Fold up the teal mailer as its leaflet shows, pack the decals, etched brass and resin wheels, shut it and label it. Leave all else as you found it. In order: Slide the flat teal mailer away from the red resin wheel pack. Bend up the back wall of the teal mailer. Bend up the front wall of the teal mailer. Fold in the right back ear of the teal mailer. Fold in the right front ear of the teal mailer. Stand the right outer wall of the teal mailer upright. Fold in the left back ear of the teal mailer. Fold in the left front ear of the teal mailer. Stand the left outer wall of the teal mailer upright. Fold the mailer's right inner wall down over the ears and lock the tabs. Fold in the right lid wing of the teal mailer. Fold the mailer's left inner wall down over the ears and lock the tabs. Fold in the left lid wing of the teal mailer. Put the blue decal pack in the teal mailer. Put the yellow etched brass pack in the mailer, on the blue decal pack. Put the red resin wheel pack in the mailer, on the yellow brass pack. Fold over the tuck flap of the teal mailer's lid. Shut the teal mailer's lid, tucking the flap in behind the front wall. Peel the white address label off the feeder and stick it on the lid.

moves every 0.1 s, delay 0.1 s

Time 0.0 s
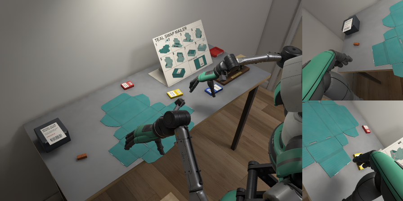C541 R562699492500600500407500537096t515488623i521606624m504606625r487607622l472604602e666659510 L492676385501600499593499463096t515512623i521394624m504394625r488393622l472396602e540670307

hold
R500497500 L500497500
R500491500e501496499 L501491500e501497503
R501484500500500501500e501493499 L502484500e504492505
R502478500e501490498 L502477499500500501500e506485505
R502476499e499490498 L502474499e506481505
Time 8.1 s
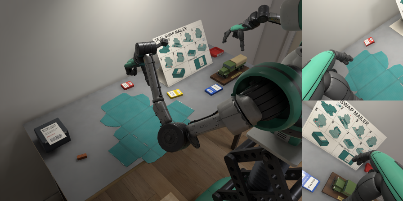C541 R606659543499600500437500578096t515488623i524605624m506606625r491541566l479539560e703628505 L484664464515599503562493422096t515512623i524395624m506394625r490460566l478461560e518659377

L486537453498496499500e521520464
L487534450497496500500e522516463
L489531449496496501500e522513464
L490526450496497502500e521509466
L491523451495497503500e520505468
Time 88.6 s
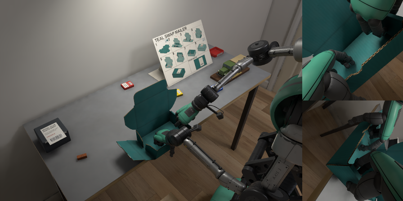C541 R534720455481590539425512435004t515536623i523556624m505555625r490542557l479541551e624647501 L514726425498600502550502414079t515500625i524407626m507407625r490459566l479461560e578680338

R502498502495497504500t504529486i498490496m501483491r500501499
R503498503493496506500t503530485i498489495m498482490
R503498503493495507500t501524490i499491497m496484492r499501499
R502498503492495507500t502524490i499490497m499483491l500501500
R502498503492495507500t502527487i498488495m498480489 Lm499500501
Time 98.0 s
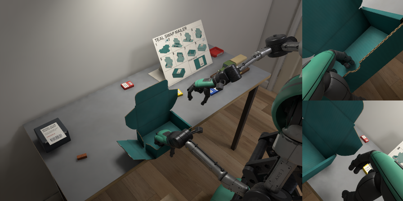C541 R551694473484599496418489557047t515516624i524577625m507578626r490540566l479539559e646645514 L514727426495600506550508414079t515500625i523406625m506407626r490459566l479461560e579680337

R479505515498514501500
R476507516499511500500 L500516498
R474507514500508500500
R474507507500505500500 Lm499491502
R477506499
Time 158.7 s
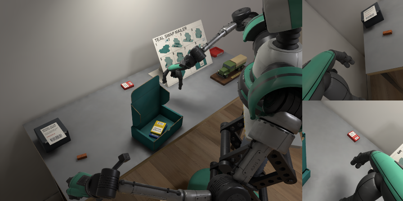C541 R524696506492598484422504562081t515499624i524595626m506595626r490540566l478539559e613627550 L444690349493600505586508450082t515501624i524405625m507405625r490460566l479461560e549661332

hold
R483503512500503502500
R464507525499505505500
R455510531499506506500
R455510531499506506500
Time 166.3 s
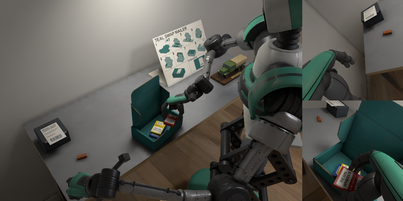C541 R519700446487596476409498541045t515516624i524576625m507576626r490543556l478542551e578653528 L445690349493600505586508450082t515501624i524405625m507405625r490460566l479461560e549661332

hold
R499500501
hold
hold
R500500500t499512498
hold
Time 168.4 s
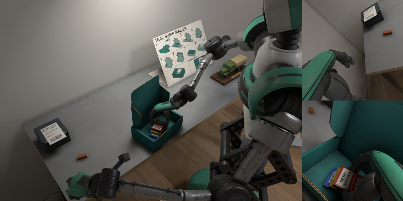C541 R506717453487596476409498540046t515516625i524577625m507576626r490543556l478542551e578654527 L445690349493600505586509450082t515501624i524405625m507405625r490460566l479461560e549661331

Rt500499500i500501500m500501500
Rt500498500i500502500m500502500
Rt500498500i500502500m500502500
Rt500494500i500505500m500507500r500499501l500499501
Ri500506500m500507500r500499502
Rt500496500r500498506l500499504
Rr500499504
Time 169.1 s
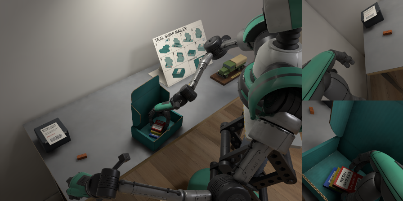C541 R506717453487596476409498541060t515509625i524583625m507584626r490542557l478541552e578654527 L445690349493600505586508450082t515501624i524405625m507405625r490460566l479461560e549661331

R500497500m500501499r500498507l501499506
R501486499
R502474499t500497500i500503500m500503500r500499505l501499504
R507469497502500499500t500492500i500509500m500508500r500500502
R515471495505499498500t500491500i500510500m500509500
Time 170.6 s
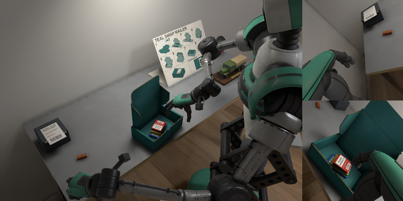C541 R527697447495600502407495537081t515499625i524595625m507595625r490540566l479539559e569652521 L445690349493600505586508450082t515501624i524405625m507405625r490460566l479461560e549661332

hold
R500500499
R500500499
R501500499
hold
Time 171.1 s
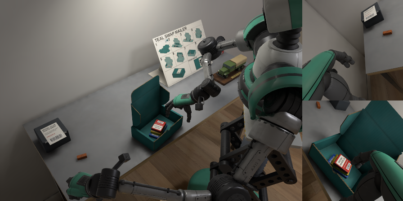C541 R527697446495600502407495537081t515499625i524595625m507595625r490540566l479539559e569653520 L445690349493600505586508450082t515501624i524405625m507405625r490460566l479461560e549661332

hold
R500500500
B498501496
B493504484
B485508467
B477513451
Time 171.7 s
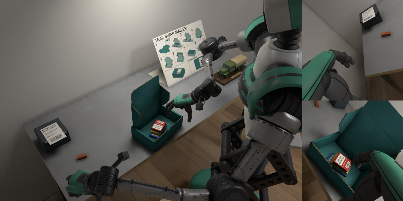C541 R530698448495600502409495541081t515499625i524595625m507595625r490540566l479539559e576653520 L443690354493600505584508447082t515501624i524405625m507405625r490460566l479461560e547661332

B471517439
B468519432
B468519430
B470518434
B474515442
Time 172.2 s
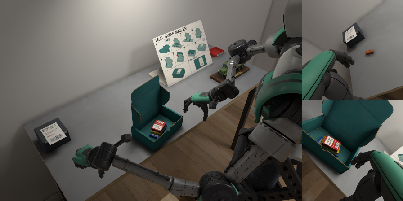C541 R553697451496600503423495563081t515499625i524595625m507595625r490540566l479539559e611653511 L445690382494600507568509427082t515501624i524405625m507405625r490460566l479461560e540661335

B480511455
B488507472
hold
hold
hold
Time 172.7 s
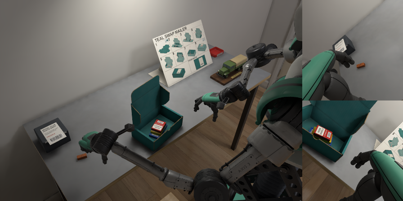C541 R559697451496600504427494568081t515499625i524595625m507595625r490540566l479539559e624653506 L446690390495600507563509423082t515501624i524405625m507405625r490460566l479461560e537661337

hold
hold
hold
hold
hold
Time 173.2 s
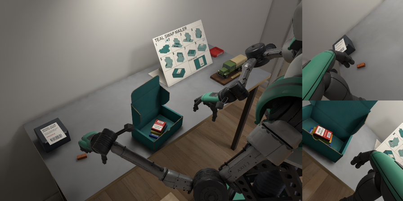C541 R559697452496600504427495568081t515499625i524595625m507595625r490540566l479539559e624653506 L446690390495600507563509423082t515501624i524405625m507405625r490460566l479461560e537661337

R482488504501497503500i500499500m500499500 L513504515503498495500t500499500i500501500m500501500
R466475507502494506500t500505500i500494500m500493500 L527509528506495491500
R458467507504493508500t500511500i500488500m500488500 L535512535508494489500
R460466504505494509500i500488500m500488500e481483500 L535511535508493489500
R461464500506495510500t500510500i500488500m500488500e478482497 L535510535508494488500
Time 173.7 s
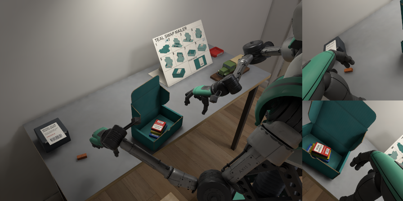C541 R543686454486599508422484561062t515507625i524585625m507584625r490540566l479539559e617647506 L459694403508598516570506429080t515501624i524406625m507406625r490460566l479461560e543668339

R462463499507496511500t500509500i500488500m500488500e478483494 L534511535508494488500
R462463499508496510500t500509500i500488500m500488500e478484493 L534511535508494488500
R462465502508496509500t500509500i500495500m500495500e480483493 L534512535508494488500
R462466508508497508500t500510500i500495500m500495500e483483495 L535512535508494488500
R462467514506499507500t500502499e487482497 L532510533507494489500
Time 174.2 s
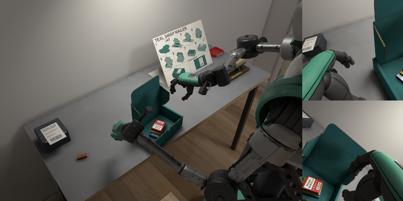C541 R520665457469593521423462552034t515522625i524571626m507570625r490540566l479539559e607638503 L480700423527590533579499438080t515501624i524406625m507406625r490460566l479461560e552676345

R463471520504500505500t501505499i499493499m499494499r500500498l500500499e491483499 L521507521505496493500
R463472525503500504500t500503500i500499500m500499500r500500501l500500501e493484499 L508502508
R463473527502500504500t500505500i500499500m500499500r501500500l501500500e493485499
R465475525502501503500t500500501i500502500m500502500r500500501l501500501e493486498
R477484517t500501500i500501500m500501500
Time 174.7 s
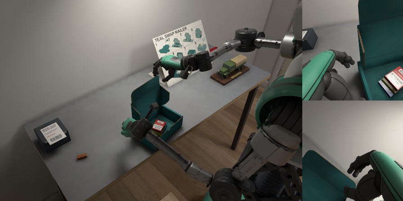C541 R503653469464590525426456550027t515525624i524568625m506567625r490540566l479539559e602630502 L484701427530588536580497440080t515501624i524406625m507406625r490460566l479461560e555678347

R492493507t500499500
R500500501500500501500
hold
hold
R497509500501499502500 L504506505
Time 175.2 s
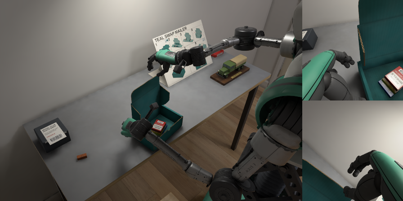C541 R501651471463589526426455550029t515525624i524569625m506568625r490540566l479539560e601629502 L484701427530588536580497440080t515501624i524406625m507406625r490460566l479461560e555678347

R494518501501499503500 L507512509
R494522501501499502500 L508515510500499500500
R496520501501499502500 L506513508
R498518500 L504511505
R499517500501500501500 L503510502
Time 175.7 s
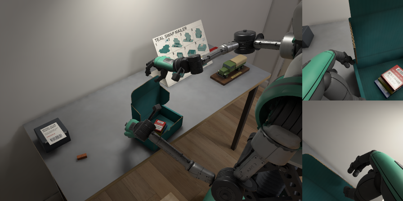C541 R498661471459587527427451548029t515525624i524569625m506568625r490540566l479539560e602634501 L487707431530588537581497441080t515501624i524406625m507406625r490460566l479461560e558679349

R499516500e500504499 L502509501
R499515500t500503500i500497500m500498500 L501509501
R500510500t500506500i500495500m500496500 L501509501
Rm500495500 L502511501
Rt500505500i500495500m500495500
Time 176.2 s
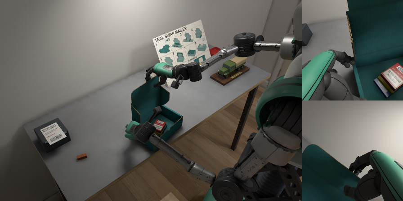C541 R498666471459587527428451548019t515530624i524564625m506564625r490540566l479539560e602636500 L487710431530588537581497441082t518502624i524406625m507406625r490460566l479461560e558680349

Rt500504500i500495500m500495500 Lt497497501
Rt500504500i500495500m500495500 L503510502t496497501
Rt500504500i500495500m500495500
Rt500505500i500495500m500495500 Lt495496501
Rt500505500i500494500m500495500
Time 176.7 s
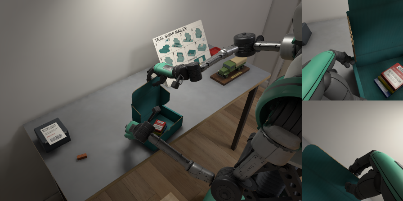C541 R498667471459587527427451548008t515535625i524558626m506557625r490540566l479539560e602636500 L487710432531588536580496441082t517503624i524406625m507406625r490460566l479461560e557679350

Rt500505500i500494500m500495500 Lt494495500
Rt500501500i500499500m500495500 Lt494495500
Rt500505498i499496498m500499499
Rt501512496i498493497m499497498r500500498l500500498 Lt494494500
Rt502520492i498490496m499494496r500500497 Lt493494500
R499500501t502520492i498490496m499493496l501500497
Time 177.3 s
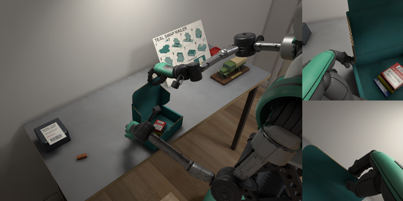C541 R498667471459587527427451548001t516538624i524555626m506553625r490540565l479539559e602636500 L487710432531588536580496441082t517502624i524406625m507406625r490460566l479461560e557679350

Ri498489496m500493496r500500497 Lt493493500
Rm500493496r500500497l501501497
R498499502
Rt501519493r500500497l500500498 Lt493492501
R498499502r500501497l500500498 Lt492492501
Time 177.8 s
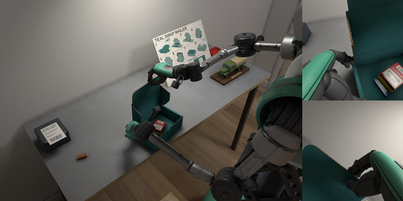C541 R498667471459587527427451548000t516539624i525554626m506552624r490540561l479540555e602636500 L487710432531588536580496441081t516502624i524406625m507406625r490460566l479461560e557679350

hold
hold
Rt501519492r500501498l500501498 Lt492491500
R503501498502500502500
R508502493505500507500
R513504490507500511500r499501499l500501499 Lt492490500
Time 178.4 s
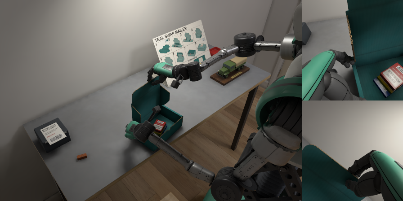C541 R499667470456585530430447547000t516539624i525554626m506552624r490541557l478541551e603637500 L487710432531588536581495441081t516502624i524406625m507406625r490460566l479461560e557679350

R514506489508500512500 Lt491490501
R512508490509500513500
R510511492509500514500e502510496
R508514493510500515500e501510495 Lt491490500
R506517495510500516500 Lt494495500i500501500
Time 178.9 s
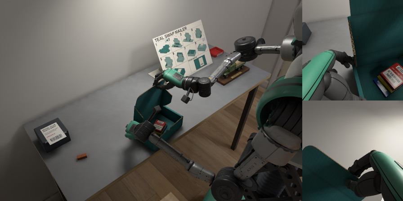C541 R505668465439568541444427538000t516540624i525555626m507553624r490542556l478542551e605642499 L487710432531588536581496441080t515501625i523406625m507406625r490460566l479461560e557679350

R503520498511500515500t501517493i496487495r500501499 Lt498495500i500503500m499503500r500500499l500500499
R500522500511500515500 Lt500491501i500505501m499505500r500500497l501500497
R497524502510500514500t501514495m499490496
R496525504509500512500 Lt499493500i500501500m500501500r500500497
R495523504507499509500t501506498i499492498m499494498 Lt498500499i500496499m500496500r500500502l500500502
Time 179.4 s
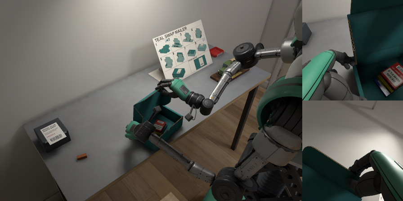C541 R506674464424539551467408522000t515543623i524556626m507555625r490543556l478542551e604649493 L487710431531588536580496441075t517500625i523410626m506410625r490460563l479461557e557679349

R495519504504499506500t500501499i500501500m500501500e496506489 Lr500500502l500500502
R496516504502500502500m500501500 L502510502t497500500
R497514503500500499500t500501499i500502500m500501500 Lt496499500r500500502l500500501
R497514503499500497500t500499500i500501500m500500499 Lt496498500r500500501
R497513503498500497500i500501499m500501499 Lt495497500
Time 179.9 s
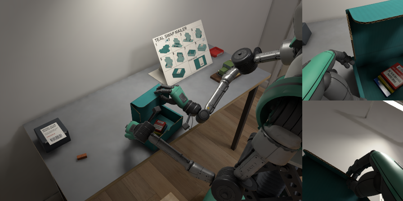C541 R505680465420530552475405517003t515541623i524559627m507558626r490543556l478542551e603652490 L487710431531588536580496441081t517502624i523406625m506406625r490460566l479461559e557679350

R497513503498501497500t500496500i499504499m500503499r500500501 Lt495497501
R496514503498501496500t500488500i500508498m500506499r500499502l500499501 Lt494497501
R495515504498500496500t500487501i499507498m499505499r500498506l501498505
R495516505498500496500t500492501r500499504l500498504
R495513504498500496500r500499506l501498504 Lt494496500
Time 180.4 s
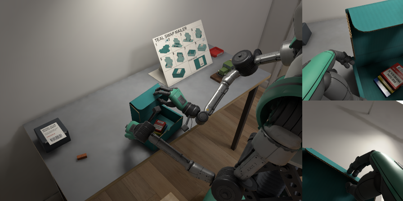C541 R504685466422534552472406519026t515529624i524569625m507571626r490541559l478540554e604654488 L487710432531588536580496441081t517502625i523406625m506406625r490460566l479461559e557679350

R496509503m499494498r500499505l501498503 Lt493496500
Ri500497501m499491498r500499505l501499503
Rm499490498r500500502
Rm500488497r500500501 Lt493495500
Ri500498500m500488497l500501501
